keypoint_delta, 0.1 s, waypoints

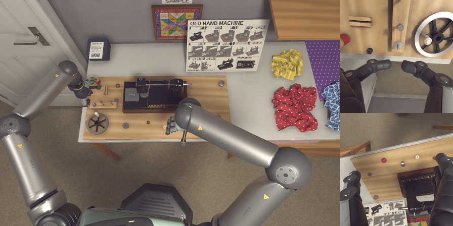R 58 915 259, 0 100 0, -99 0 12, 126, tips 0 -75 145, 23 74 147, 0 74 147, -23 74 147. L -426 1080 476, 0 100 0, 0 0 -100, 15, tips 0 17 129, 23 -102 129, 0 -15 131, -23 -100 131. Base. Camera 1199, -1 94 34, 100 1 0

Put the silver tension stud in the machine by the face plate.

R500500500500501500500500501i500500500m500500500r500500500 L498538501502499505502499496t500500500i500500500m500500500r500496496 B500500500
